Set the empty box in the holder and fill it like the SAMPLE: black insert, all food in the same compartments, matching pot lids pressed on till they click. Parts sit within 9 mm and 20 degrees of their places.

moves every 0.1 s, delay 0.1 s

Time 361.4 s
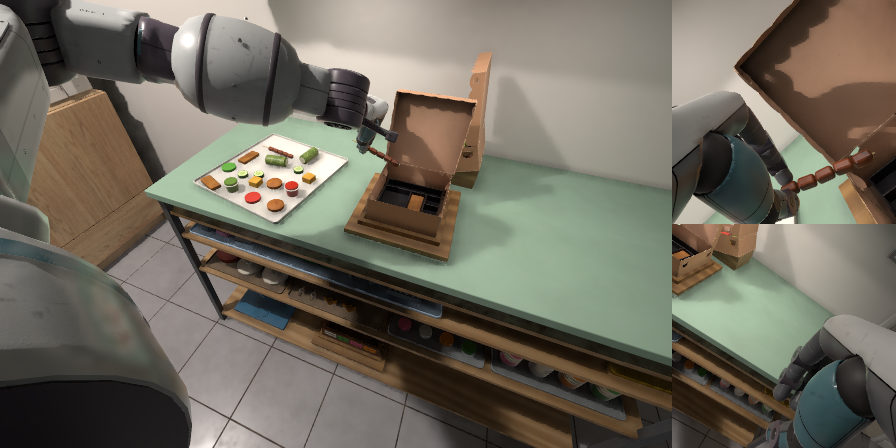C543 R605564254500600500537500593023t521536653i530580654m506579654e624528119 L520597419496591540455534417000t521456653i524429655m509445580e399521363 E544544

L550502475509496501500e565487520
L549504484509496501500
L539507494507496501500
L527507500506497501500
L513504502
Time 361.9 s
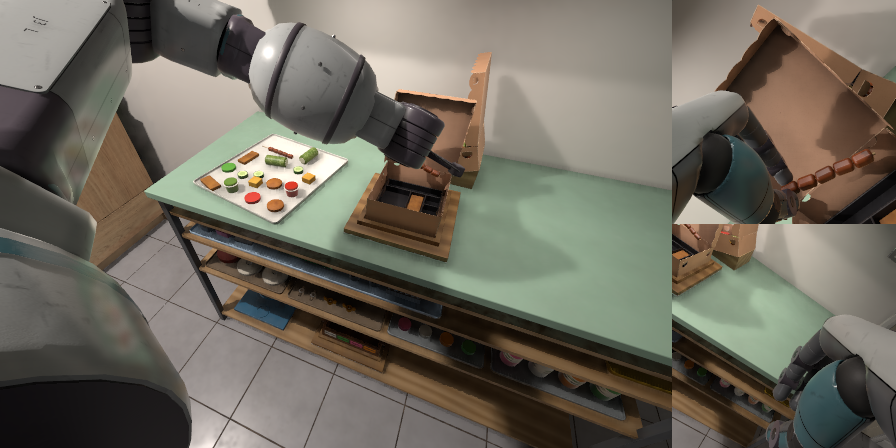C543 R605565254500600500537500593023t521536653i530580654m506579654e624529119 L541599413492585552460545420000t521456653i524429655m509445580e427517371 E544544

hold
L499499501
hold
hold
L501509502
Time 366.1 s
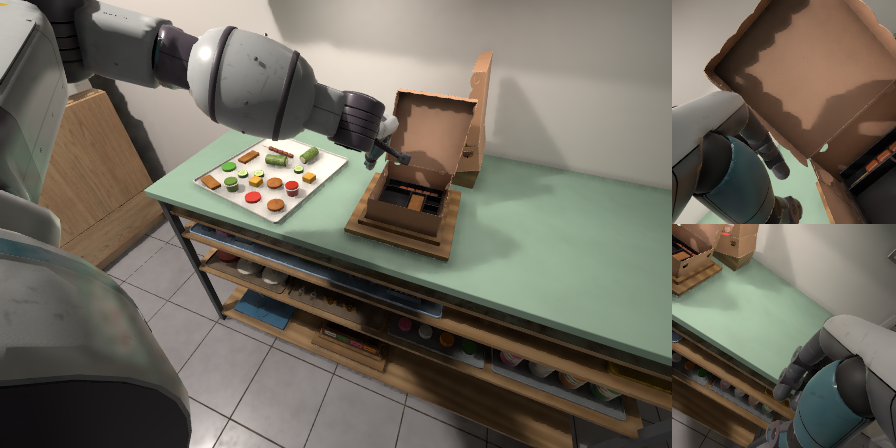C543 R605564254500600500537500593023t521536653i530580654m506579654e624529118 L515603418497593537453531417011t521464653i523420655m509445593e392525360 E544544

L451509531493502499500
L451509533494502499500
L452509533494502499500
L452509534494502499500
L453509535494502500500
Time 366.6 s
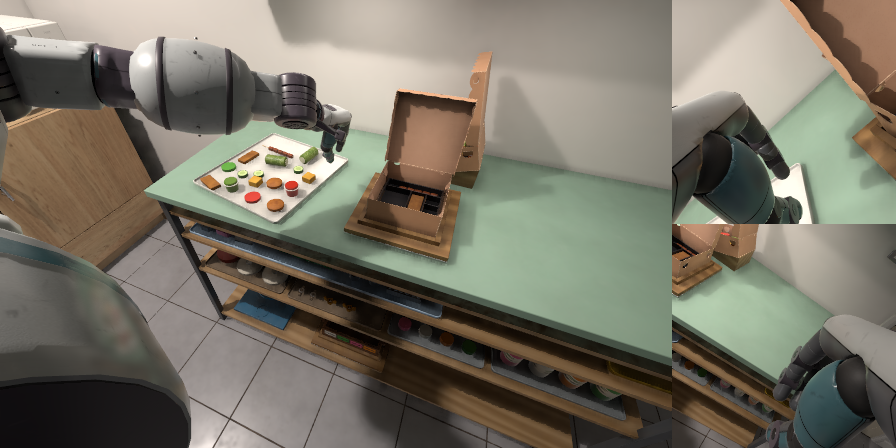C543 R605564254500600500537500593023t521536653i530580654m506579654e624529118 L490608434499597526450522416011t521464653i523420655m509445593e373535350 E544544

L454509536494502500500
L455508537494502499500
L456509538494501499500
L457509539495501500500
L458508540495502500500
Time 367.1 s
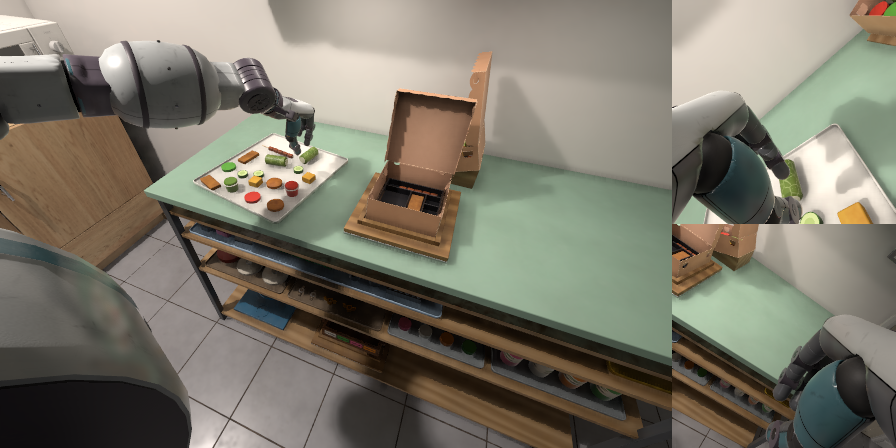C543 R605564254500600500537500593023t521536653i530580654m506579654e624529119 L466613452500599515447513416011t521464653i523420655m509445593e369538347 E544544

L458508541495502500500e510494509
L459508543494501500500e517492514
L461509543494501500500
L465507542495501500500
L470506538496501500500
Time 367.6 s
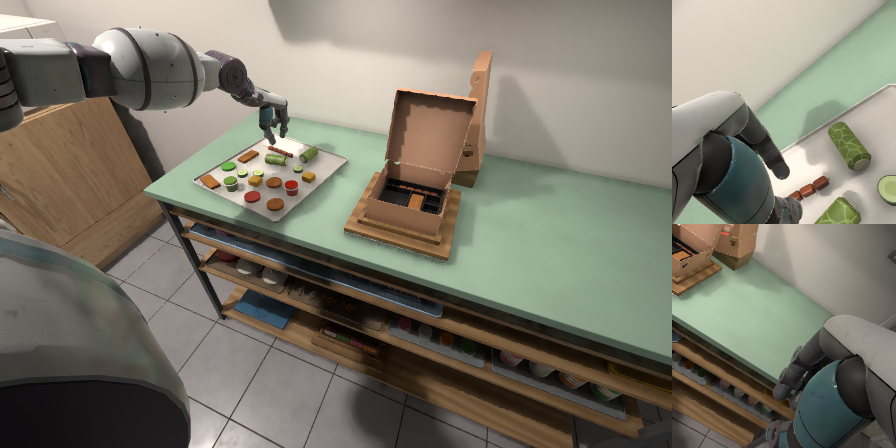C543 R605563254500600500537500593023t521536653i530580654m506579654e624528119 L445617472500600504445504417011t521464653i523420655m509445593e379533354 E544544

L477504530497501500500
L484503521
L492502511
hold
hold
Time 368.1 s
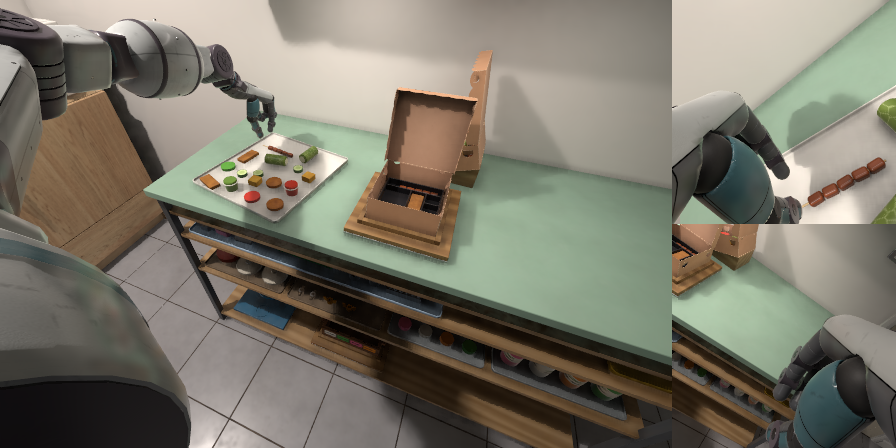C543 R605563254500600500537500593023t521536653i530580654m506579654e624528118 L436619483500600500444500417011t521464653i523420655m509445593e388533359 E544544

L500500500500500500500
hold
hold
hold
L503510497
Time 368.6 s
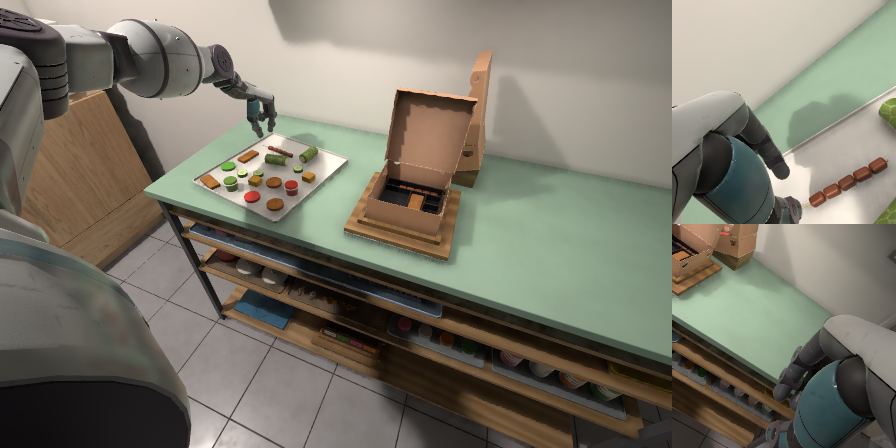C543 R605563254500600500537500593023t521536653i530580654m506579654e624528118 L436619484500600500444500417011t521464653i523420655m509445593e388533359 E544544

L507521494
L507528494
L505526497
L502521499
L501514500
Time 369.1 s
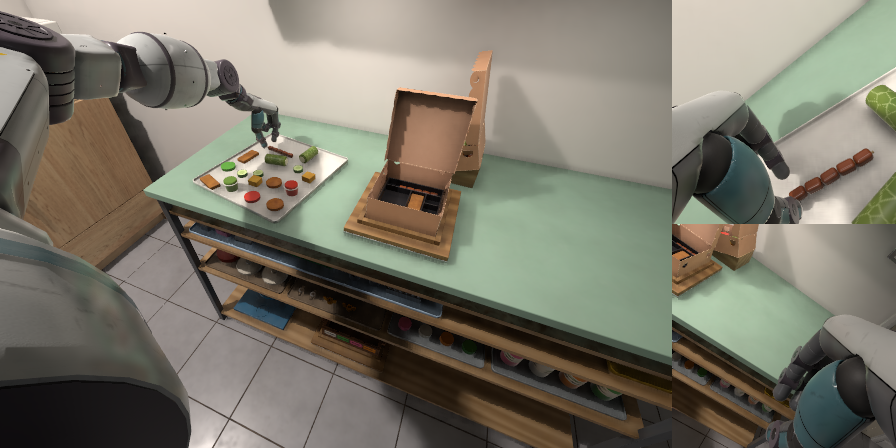C543 R605563254500600500537500593023t521536653i530580654m506579654e624528118 L438630481500600500444500417011t521464653i523420655m509445593e390536360 E544544

L500507500
Lt500497500i500501500
Lt500494500i501504500
hold
L500505501500500500500t500494500i500504500
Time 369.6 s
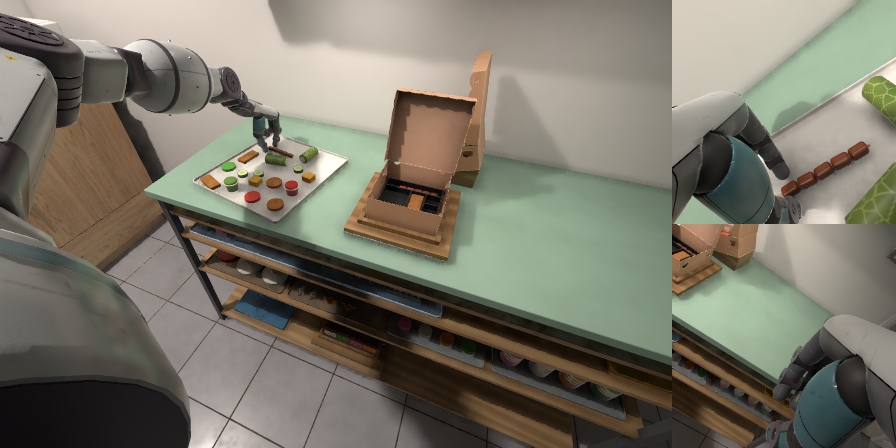C543 R605563254500600500537500593023t521536653i530580654m506579654e624528119 L438631482500600500444500417009t521463654i524422655m509445593e391536361 E544544

L501505501t500493499i500504500
Lt500493499i500504500
Lt500493499i500504500
Lt500494500i500504500
Lt500498499i500501499m500500499
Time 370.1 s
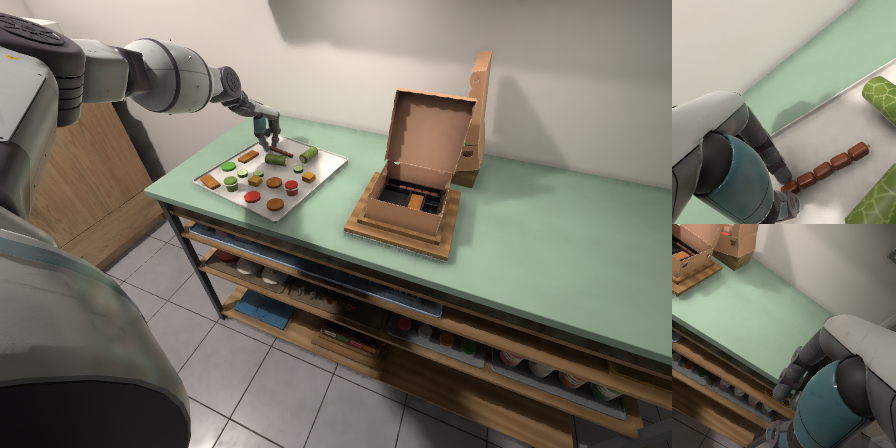C543 R605563254500600500537500593023t521536653i530580654m506579654e624528119 L439631482500600500444500417001t521458654i524427655m509445593e391536361 E544544

Lt501494498i501504498m500501497
Li501506498m500501496
Lt501493498m500500496
Lm500500496
Lm500500496
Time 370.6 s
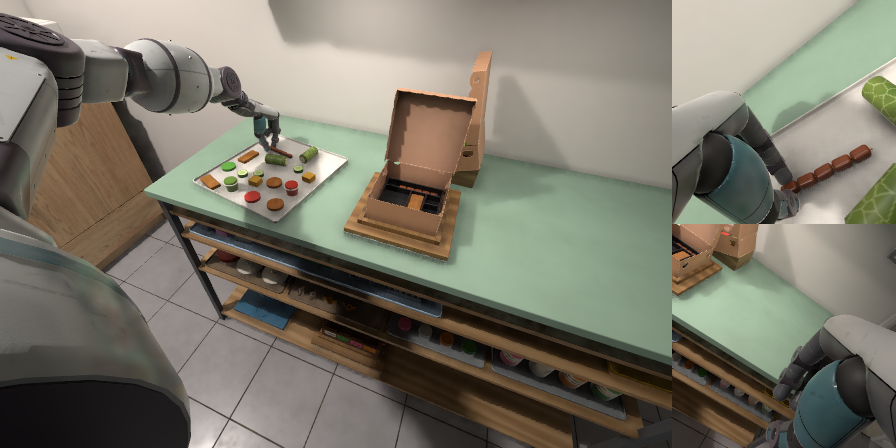C543 R605563254500600500537500593023t521536653i530580654m506579654e624528119 L439631482500600500444500417000t521457653i524428654m509446589e391536361 E544544

Lm500500496
Lm500500496
L500498500
L501486499m500500496
L507471495502500500500e484491492
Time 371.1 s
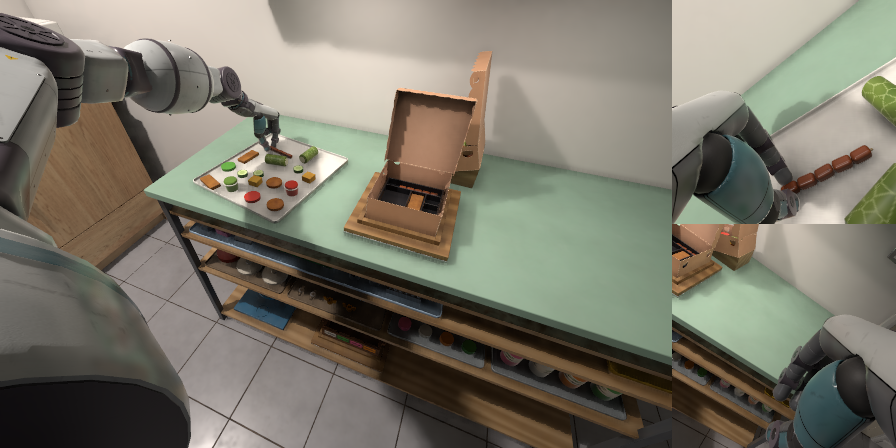C543 R605563254500600500537500593023t521536653i530580654m506579654e624528119 L439631481500600500444500417000t521457653i524428655m509446583e390535360 E544544

L517458487504500500500e476490486
L528457479506499501500e472493483
L537464473507499501500
L543474469508499500500
L545481466509500500500
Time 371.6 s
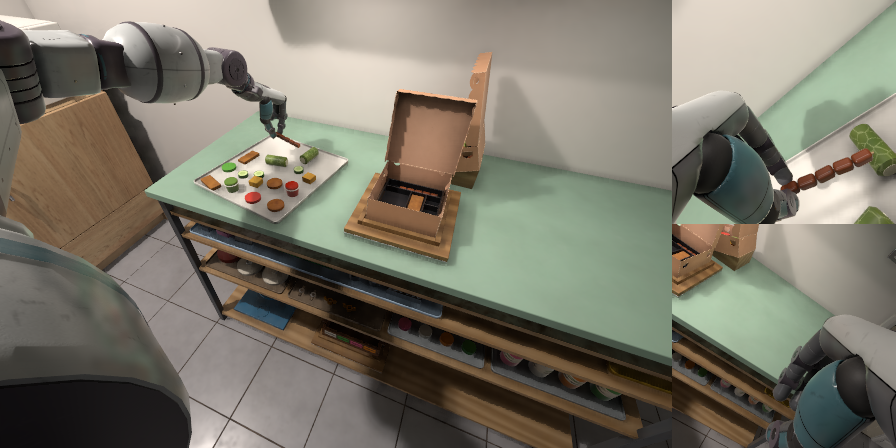C543 R605564254500600500537500593023t521536653i530580654m506579654e624529119 L451613473499600509445507417000t521457653i524428655m509446580e377533353 E544544

L544484464509500500500
L543485462508499500500
L543487461508499500500
L544488461508499500500
L543490461508499500500
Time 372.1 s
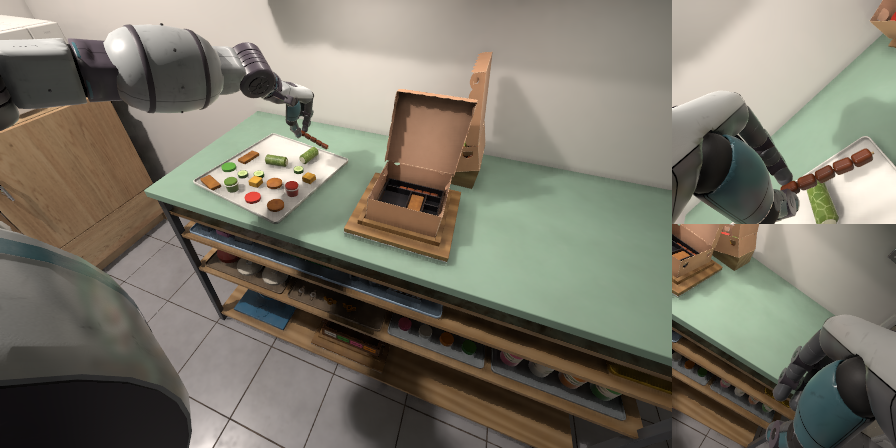C543 R605564254500600500537500593023t521536653i530580654m506579654e624529119 L474605455499597525446521418000t521457653i524428655m509446580e373535349 E544544

L543490460508498500500
L543491460508498500500e510494508
L543491459508499501500e516492511
L543492460507499501500e521490514
L544492461508498500500e529483517
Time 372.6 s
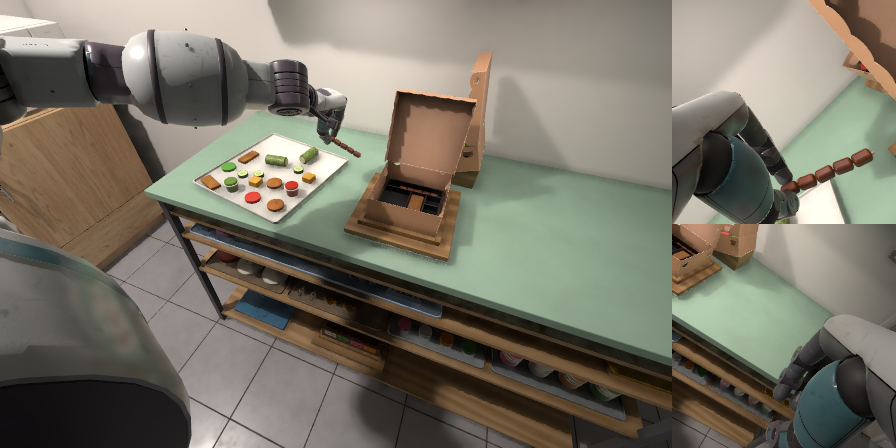C543 R605564254500600500537500593023t521536653i530580654m506579654e624528119 L496599435498592539448532421000t521457653i524428655m509446580e379531353 E544544

L545493462509498500500e537480520
L547494463509497501500e545481523
L549496467510497501500e556481525
L552499471511497500500e565480525
L553501478512496500500e572483524
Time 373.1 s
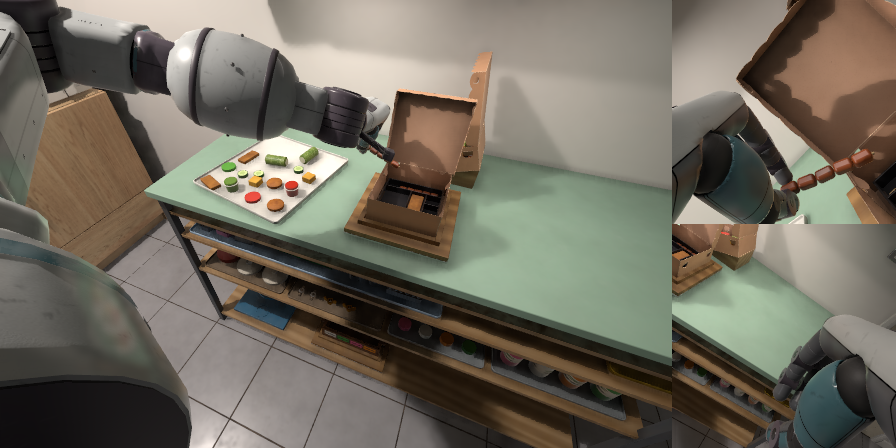C543 R605564254500600500537500593023t521536653i530580654m506579654e624529119 L520596418497585553452545425000t521457653i524428655m509446580e403521365 E544544

L551505486512496500500e574492521
L544506495511496500500
L532508501508497500500
L519505503505498500500
hold
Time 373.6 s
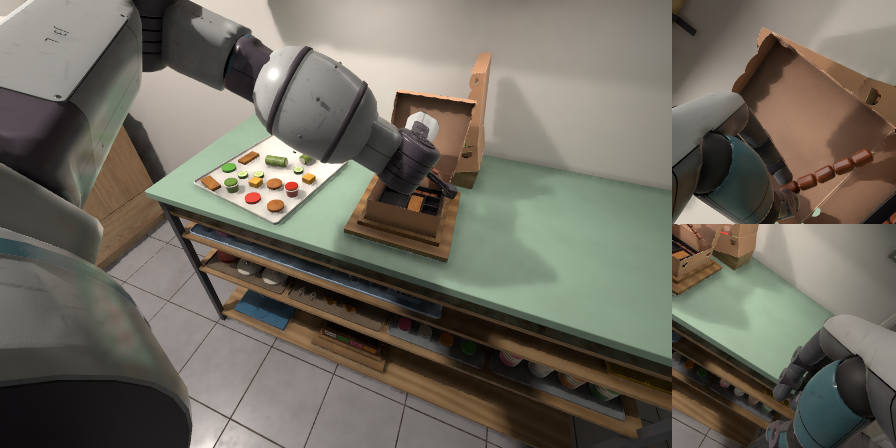C543 R605565254500600500537500593023t521536653i530580654m506579654e624529119 L542598414494574567456558431000t521457653i524428655m509446580e431520372 E544544

hold
hold
L500500500
L501502501
L502509502
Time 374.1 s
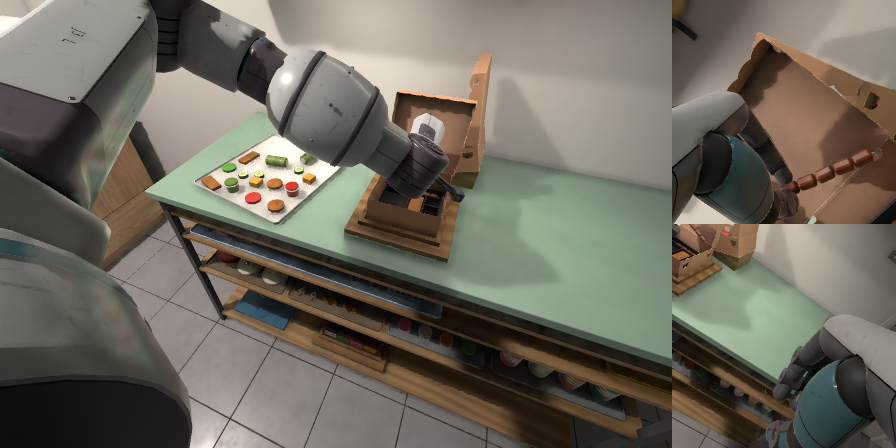C543 R605565254500600500537500593023t521536653i530580654m506579654e624529119 L543598414494574567457559432000t521457653i524428655m509446580e432520372 E544544

L502518503
L503530505501500501500
L504537507
L503537506
L502530503
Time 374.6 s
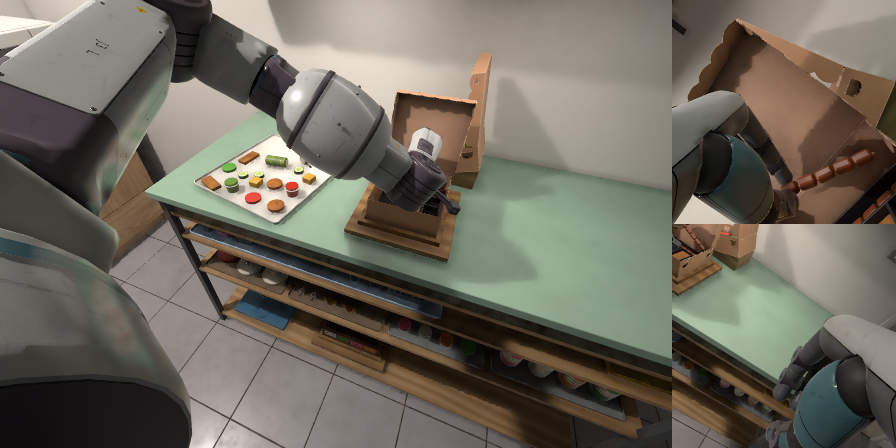C543 R605565254500600500537500593023t521536653i530580654m506579654e624529119 L544611416493573568456559432000t521457653i524428655m509446580e439527374 E544544

L501521501
L500514500500499500500t502495499i501504499m500499499
L499508499t501498500i500501500m500499500
L499505498t500501500i500499500m500501500
Lm500501501
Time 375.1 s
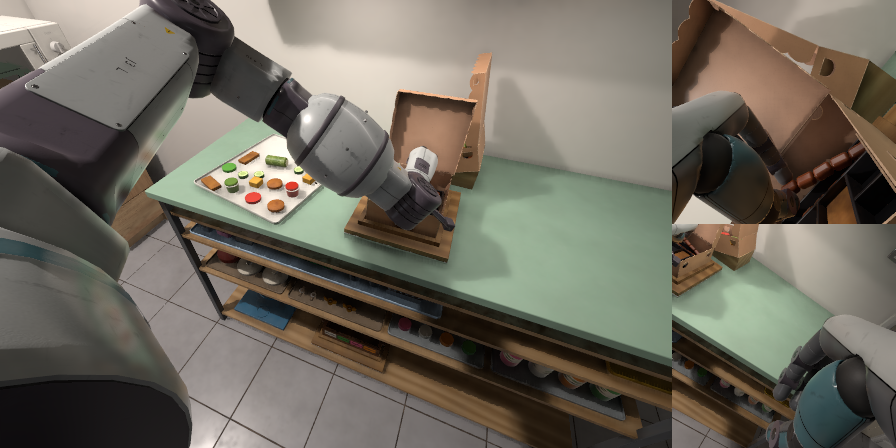C543 R605565254500600500537500593023t521536653i530580654m506579654e624529119 L544620417492573568457559432000t521457653i524427655m509445580e442530374 E544544

Lt500501500
Lt500501500i500499500
Lt500502500i500498500
hold
Lm500500502
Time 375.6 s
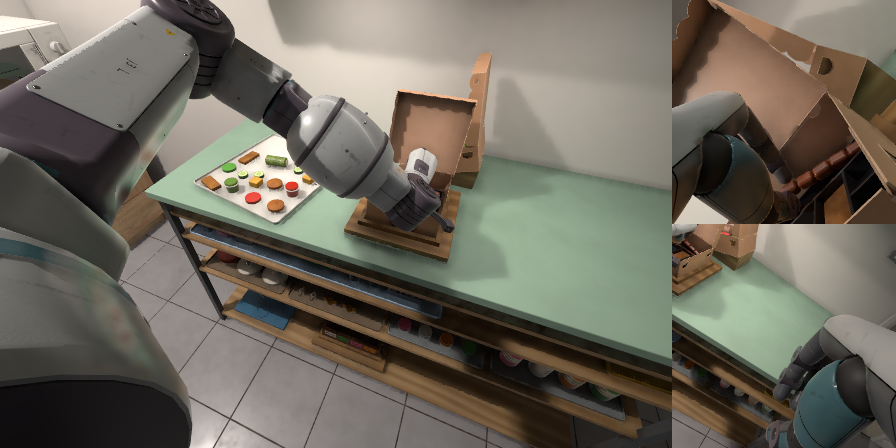C543 R605565254500600500537500593023t521536653i530580654m506579654e624529119 L544620416492573568457559432003t521459653i524425655m509446581e442530374 E544544

hold
Lt501496500i500503500m500500512
L500501500t501495500i500504500
L500503500t500495500i500505500
L500504499t500495500i500505500
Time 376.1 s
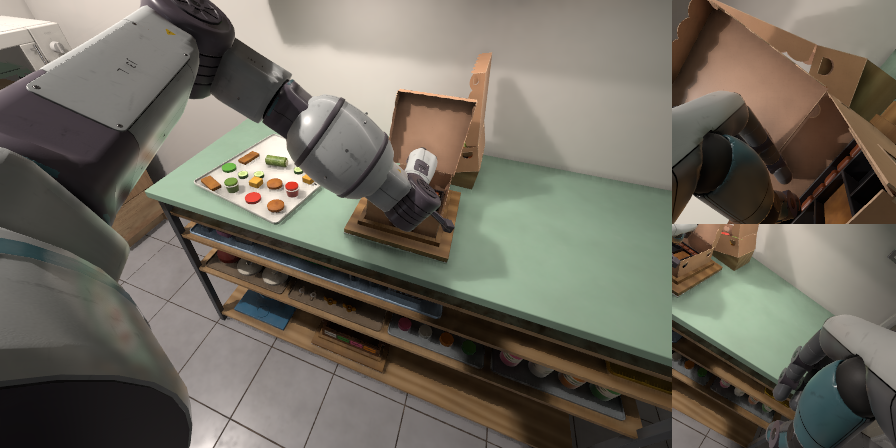C543 R605565254500600500537500593023t521536653i530580654m506579654e624529119 L544620416492573568457559432000t522456653i524428655m509446592e442530374 E544544

L500504500t500496500i501505500
L500504500t500496500i501505500
L500503501
L501502502t500496499i500504499m500500499
L502502504t500496499i500504499m500500496
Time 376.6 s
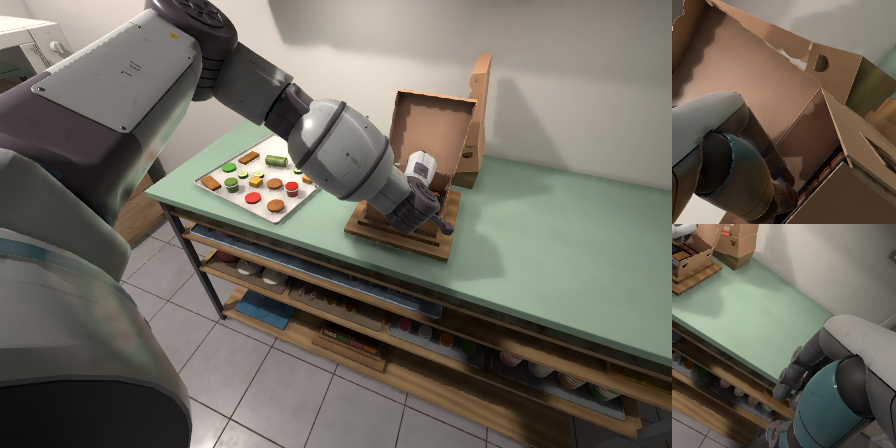C543 R605565254500600500537500593023t521536653i530580654m506579654e624529119 L544622416492573568457559432000t521451654i525434655m509446593e442531374 E544544

L502502504
L501501503m500500496
Li501504499m500500496
Lt501496499
Li501504499
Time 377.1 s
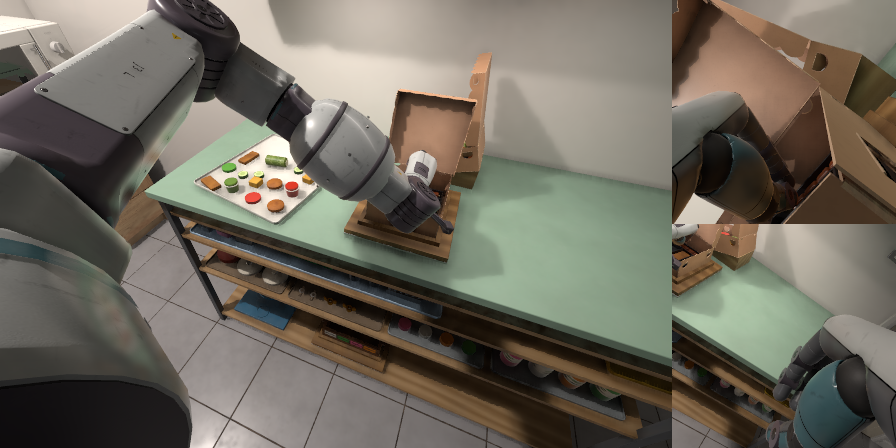C543 R605565254500600500537500593023t521536653i530580654m506579654e624529119 L545623418492573568457559432000t521451654i525435655m509446587e443531374 E544544

Lt500495499
Lt500496499i500503499m500500501
Li500501500m500500503
Lt500497499m500500504
Lm500500504
Lt500495498i500503499m500500502
Lm500500499
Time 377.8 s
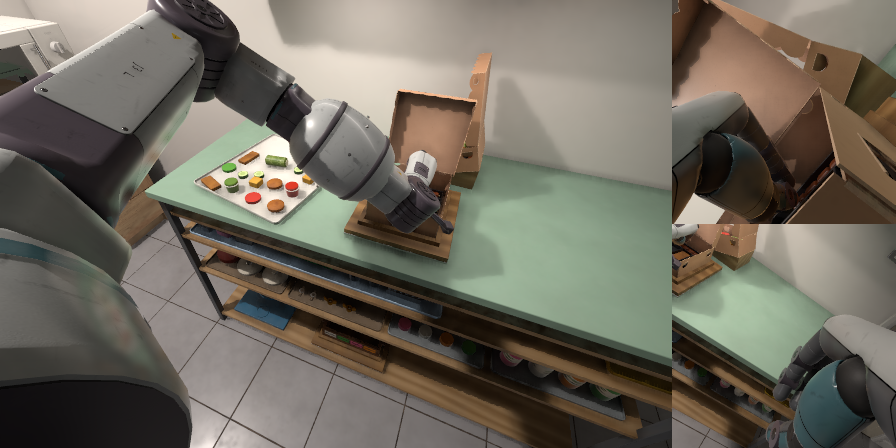C543 R605565254500600500537500593023t521536653i530580654m506579654e624529119 L545623418492573568457559432000t521451654i525434655m509446590e443531374 E544544

Li501504499m500500497
L500497500m500500497
L500486500i501503499m500500497
L499471500
L496457497499499499500t500496499i500501499m500500499
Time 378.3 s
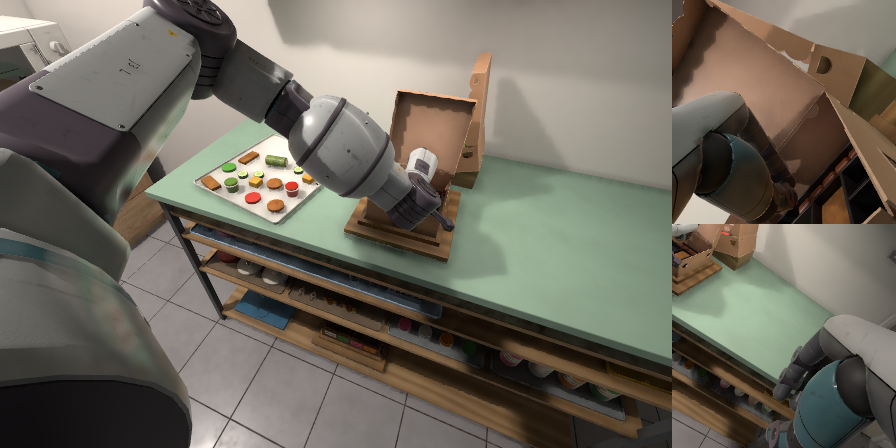C543 R605565254500600500537500593023t521536653i530580654m506579654e624529118 L544617418492573568457559432000t521452653i526436655m509446586e441529374 E544544

L489452492498497499500t500498499i500498500m500500501
L475462482495492499500t500506500i499490502m500500503
L462479475492488499500t500517500i497477503m500500505
L454494472491486499500t500523500i497474501m500500505
L450502477491484498500i497478499
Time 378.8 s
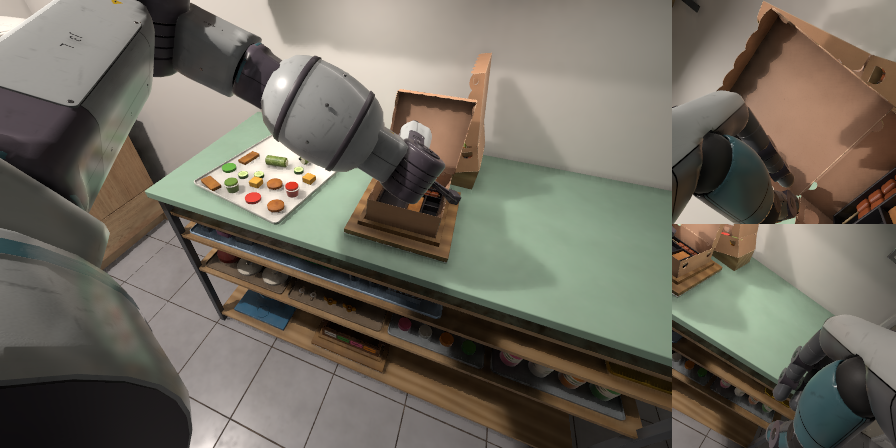C543 R605565254500600500537500593023t521536653i530580654m506579654e624529119 L531602409486579559468553421014t521467654i523419658m509446591e427522372 E544544

L446507488490483497500t500509499i498488497
L444508500490482496500i499495498
L443509510490482495500t501500500i500499499
L444509518491482495500e457515488
L446509524491482494500i500501500
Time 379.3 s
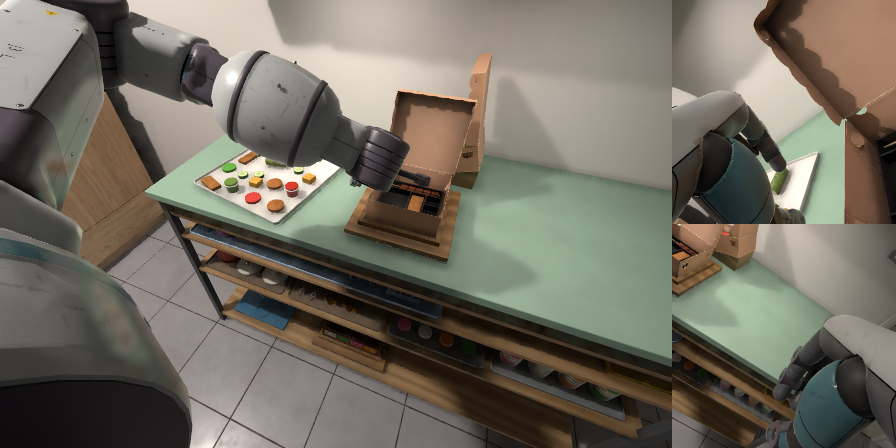C543 R605565254500600500537500593023t521536653i530580654m506579654e624529119 L503606408478589540498540409028t521476653i522409655m509446592e406527367 E544544

L447509528492483494500t500499500
L449509530493484493500
L450509531494484493500t500499500
L451508533495484493500e468512484
L451508534496484492500e472513485
